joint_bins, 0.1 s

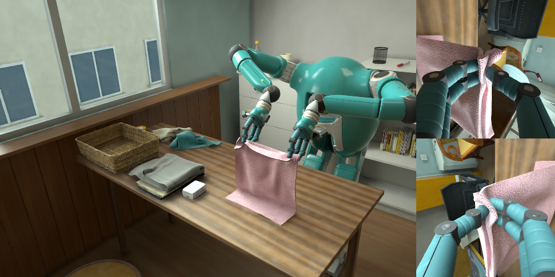R joints 129 51 -108 106 50 -61 -78, 643 -77 1015, 80 1 -60, -60 -1 -80, 0, tips 0 -3 146, 12 12 145, -12 12 146. L joints 96 57 -66 109 -139 78 77, 645 127 1011, 79 -1 -62, 62 0 79, 4, tips 0 8 146, 12 -13 145, -12 -14 146. Torso joints 435. Base. Camera 1603 653 1557, -66 -64 -40, -67 74 -6

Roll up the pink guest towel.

129 128 125 136 128 127 135 0 128 128 128 128 128 128 128 128 128 125 130 128 136 129 132 132 0 128 128 128 128 128 128 128 128 128 127 128 128 128
